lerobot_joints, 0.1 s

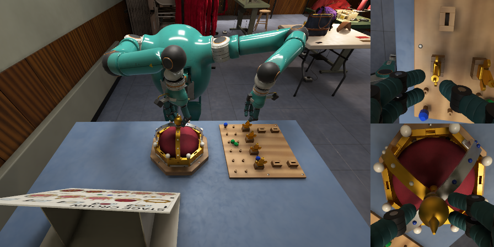R joints 122 24 -61 65 91 -105 -162, 532 69 993, 0 1 -100, -63 -77 -1, 34, tips 0 -26 146, 12 25 147, -12 25 147. L joints 108 107 -83 121 -73 86 43, 381 378 904, -11 -1 -99, 99 10 -11, 15, tips 0 16 145, 12 -16 146, -12 -16 146. Torso joints 391. Base. Camera 988 157 1421, -71 -10 -70, -12 99 -2
{"right_j1.pos": 122.5, "right_j2.pos": 23.6, "right_j3.pos": -61.1, "right_j4.pos": 64.9, "right_j5.pos": 90.9, "right_j6.pos": -105.4, "right_j7.pos": -161.8, "right_grip.pos": 27, "right_thumb_x.pos": 0.0, "right_thumb_y.pos": -26.2, "right_thumb_z.pos": 145.7, "right_index_x.pos": 11.5, "right_index_y.pos": 25.0, "right_index_z.pos": 146.6, "right_middle_x.pos": -11.5, "right_middle_y.pos": 25.2, "right_middle_z.pos": 146.7, "left_j1.pos": 108.1, "left_j2.pos": 106.7, "left_j3.pos": -82.9, "left_j4.pos": 121.1, "left_j5.pos": -73.1, "left_j6.pos": 85.8, "left_j7.pos": 43.4, "left_grip.pos": 12, "left_thumb_x.pos": 0.0, "left_thumb_y.pos": 16.4, "left_thumb_z.pos": 145.0, "left_index_x.pos": 11.5, "left_index_y.pos": -15.7, "left_index_z.pos": 146.4, "left_middle_x.pos": -11.5, "left_middle_y.pos": -16.0, "left_middle_z.pos": 146.4, "t1.pos": 391.1, "forward.pos": 0.0, "left.pos": 0.0, "turn_left.pos": 0.0}

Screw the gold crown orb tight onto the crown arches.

{"right_j1.pos": 122.5, "right_j2.pos": 23.7, "right_j3.pos": -61.1, "right_j4.pos": 65.3, "right_j5.pos": 90.6, "right_j6.pos": -105.4, "right_j7.pos": -163.3, "right_grip.pos": 27, "right_thumb_x.pos": 0.0, "right_thumb_y.pos": -25.9, "right_thumb_z.pos": 145.6, "right_index_x.pos": 11.5, "right_index_y.pos": 25.1, "right_index_z.pos": 146.6, "right_middle_x.pos": -11.5, "right_middle_y.pos": 24.8, "right_middle_z.pos": 146.7, "left_j1.pos": 108.1, "left_j2.pos": 106.6, "left_j3.pos": -82.9, "left_j4.pos": 121.1, "left_j5.pos": -73.1, "left_j6.pos": 85.8, "left_j7.pos": 43.4, "left_grip.pos": 13, "left_thumb_x.pos": 0.0, "left_thumb_y.pos": 16.6, "left_thumb_z.pos": 145.1, "left_index_x.pos": 11.5, "left_index_y.pos": -15.7, "left_index_z.pos": 146.3, "left_middle_x.pos": -11.5, "left_middle_y.pos": -16.6, "left_middle_z.pos": 146.4, "t1.pos": 391.1, "forward.pos": 0.0, "left.pos": 0.0, "turn_left.pos": 0.0}
